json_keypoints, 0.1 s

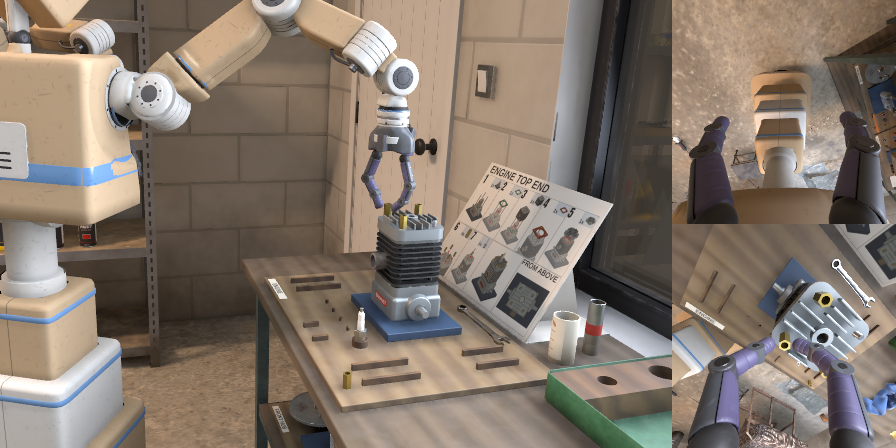R 61 -724 237, 0 0 -100, -42 -91 0, 19, tips 0 -18 146, 0 18 146. L 282 -30 212, 0 0 -100, 0 -100 0, 126, tips 0 75 146, 0 -74 147. Base. Camera -1159 -833 529, 95 16 -27, 18 -98 4
{"right": {"points": [61.8, -724.3, 357.1, 69.8, -706.3, 237.1, 53.2, -742.1, 237.1], "thumb": [0.0, -18.4, 145.9], "index": [0.0, 17.7, 146.4]}, "left": {"points": [282.7, -29.8, 332.3, 282.4, -102.7, 212.2, 282.4, 43.4, 212.4], "thumb": [0.0, 74.6, 146.0], "index": [0.0, -74.0, 146.6]}, "base": [0.0, 0.0, 0.000]}

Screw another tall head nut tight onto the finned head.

{"right": {"points": [61.6, -725.1, 356.7, 69.3, -708.0, 236.7, 53.5, -741.9, 236.7], "thumb": [0.0, -15.9, 145.9], "index": [0.0, 15.3, 146.4]}, "left": {"points": [282.7, -29.9, 332.3, 282.4, -102.8, 212.2, 282.4, 43.3, 212.4]}, "base": [-0.2, 0.1, 0.000]}
